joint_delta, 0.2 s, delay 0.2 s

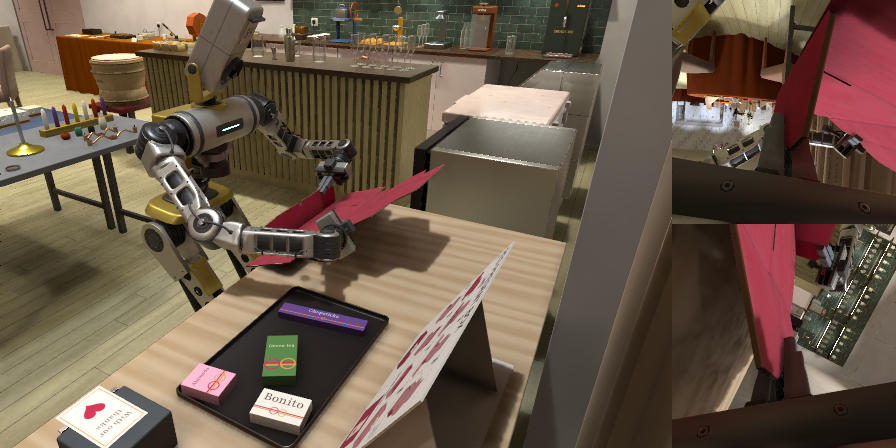R joints 56 20 -44 51 121 -91 145, 512 -49 865, -29 93 -24, -63 1 78, 3. L joints -16 48 11 120 112 -79 100, 301 197 832, 4 -91 -42, 99 -2 13, 3. Torso joints 313. Base. Camera 1047 -1068 1445, -43 79 -45, 88 48 0

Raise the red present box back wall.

R443547514633439585378497 L682542350392560434715497 B500500500
